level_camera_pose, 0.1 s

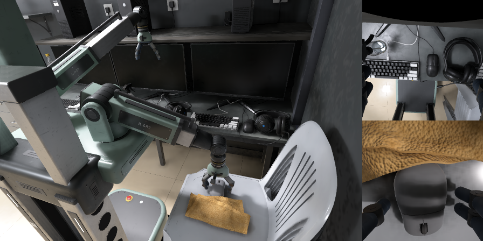R 96 753 603, 0 100 0, -93 0 36, 84, tips 0 -51 146, 12 49 147, -12 49 147. L -233 321 1261, 0 100 0, 94 0 -34, 126, tips 0 75 145, 12 -74 147, -12 -74 147. Camera 1433, -5 54 84, 100 9 0
R524688401500600500407500536084t500500500i500500500m500500500 L442580565500600500594500466126t500500500i500500500m500500500

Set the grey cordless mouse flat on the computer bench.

R524688401500600500407500536076t500508500i500494500m500494500
